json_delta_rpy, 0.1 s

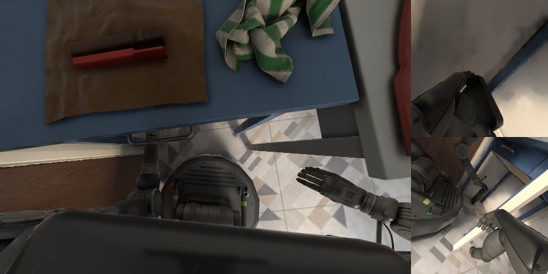R 200 -355 437, 8 19 -98, 38 90 21, 50, tips 15 14 124, 21 79 125, 4 79 125, -13 79 122, -27 82 110. L 542 379 307, 95 -2 -32, -3 -100 -1, 96, tips 15 26 116, 22 -117 117, 5 -116 120, -12 -115 117, -29 -110 98. Base. Head 5 55. Camera 302 5 970, 7 5 -100, 7 -100 -5

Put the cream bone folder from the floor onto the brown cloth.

{"left": {"position": {"x": 2.6, "y": -4.6, "z": 5.4}}}
